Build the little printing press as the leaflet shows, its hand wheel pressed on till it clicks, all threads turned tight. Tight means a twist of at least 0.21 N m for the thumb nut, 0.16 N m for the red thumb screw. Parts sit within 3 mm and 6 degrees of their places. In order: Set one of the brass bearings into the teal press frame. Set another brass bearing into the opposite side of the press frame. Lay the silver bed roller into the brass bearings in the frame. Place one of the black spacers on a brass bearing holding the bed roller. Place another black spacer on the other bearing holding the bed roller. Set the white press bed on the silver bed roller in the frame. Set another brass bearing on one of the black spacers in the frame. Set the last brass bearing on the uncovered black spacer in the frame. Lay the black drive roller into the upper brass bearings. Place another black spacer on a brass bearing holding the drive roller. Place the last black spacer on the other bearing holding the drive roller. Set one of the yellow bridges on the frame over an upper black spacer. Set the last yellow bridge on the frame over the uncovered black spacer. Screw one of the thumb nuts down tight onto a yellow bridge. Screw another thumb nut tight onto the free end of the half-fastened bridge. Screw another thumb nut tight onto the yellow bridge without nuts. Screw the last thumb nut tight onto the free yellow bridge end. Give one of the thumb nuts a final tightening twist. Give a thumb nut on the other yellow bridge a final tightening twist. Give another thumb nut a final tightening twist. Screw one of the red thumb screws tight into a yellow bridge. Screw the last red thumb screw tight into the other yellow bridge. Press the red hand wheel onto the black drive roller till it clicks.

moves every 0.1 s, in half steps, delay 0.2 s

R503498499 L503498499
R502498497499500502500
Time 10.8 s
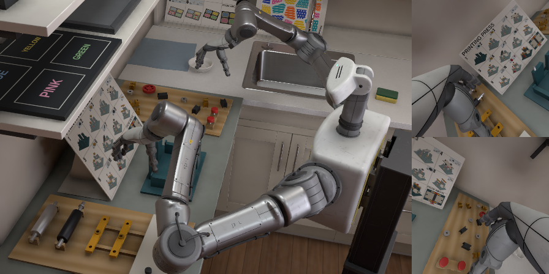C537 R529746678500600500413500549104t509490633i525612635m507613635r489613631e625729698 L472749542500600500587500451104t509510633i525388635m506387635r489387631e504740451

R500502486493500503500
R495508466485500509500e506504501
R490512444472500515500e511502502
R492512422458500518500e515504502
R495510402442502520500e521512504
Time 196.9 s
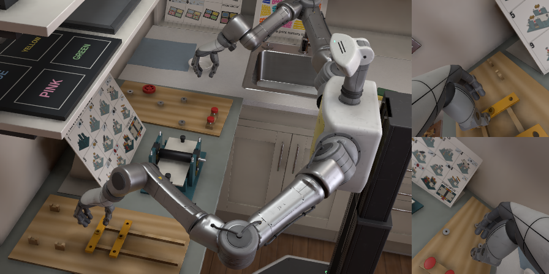C537 R522758689500600499402500519028t515529634i524572636m507572635r489573631e621701738 L442791521500600500598500479036t514475634i525423635m507423636r488423631e543757472

hold
hold
hold
hold
R501498498 L502498501
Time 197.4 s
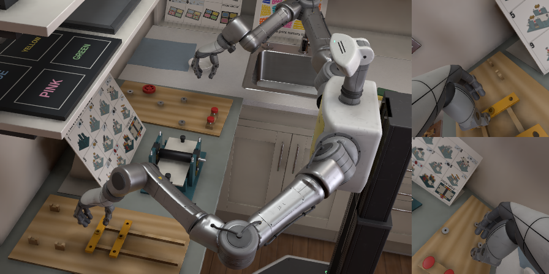C537 R522759689500600500402500519028t515529634i524572636m507572635r489573631e620701738 L442791521500600500598500479036t514475634i525423635m507423636r488423631e543757471

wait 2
L503496502
hold
L502498501
L503508499500502500500
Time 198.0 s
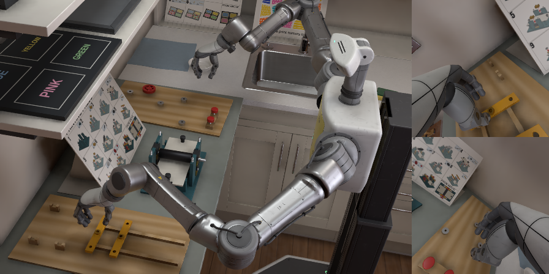C537 R522759689500600500402500519028t515529634i524572636m507572635r489573631e620701738 L442791521500600500598500479036t514475634i525423635m507423636r488423631e543757472

L504520500
L503536502
L503548502
L502546501
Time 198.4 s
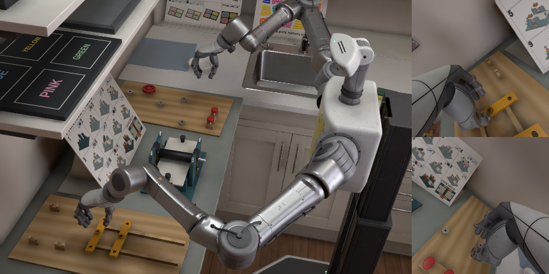C537 R522759689500600500402500519028t515529634i524572636m507572635r489573631e620701738 L443793521500600500598500478036t514475634i525423635m507423636r488423631e543758472

L503536499
L503524499
L503514499
hold
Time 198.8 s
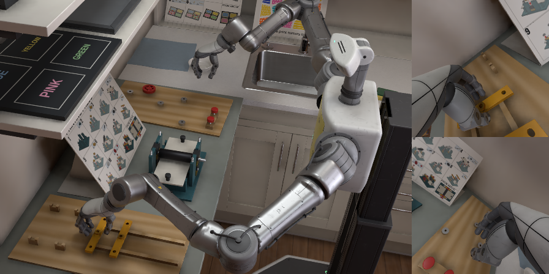C537 R522759689500600500402500519028t515529634i524572636m507572635r489573631e620701738 L443802522500600500598500478036t514475634i525423635m507423636r488423631e544763472

hold
Lt500498500i500501500m500503499r500502500
Lt501495500i500504500m500506499r500505500
Lt501495500m500505500
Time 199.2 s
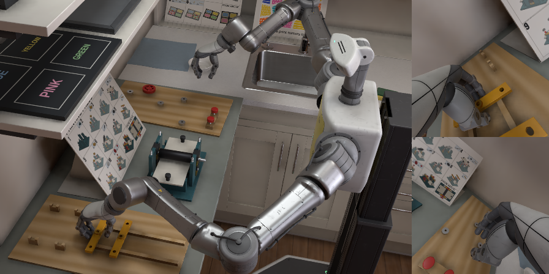C537 R522759689500600500402500519028t515529634i524572636m507572635r489573631e620701738 L443804521500600500598500478036t514475634i525423635m507423636r488423631e545764472

Lt501495500i500504500m500504500r500505500
Lt501496500i500504500m500504500r500505500
Lt501496500i500504500m500505500r500505500
Lt501497500i500504500m500505500r500505500
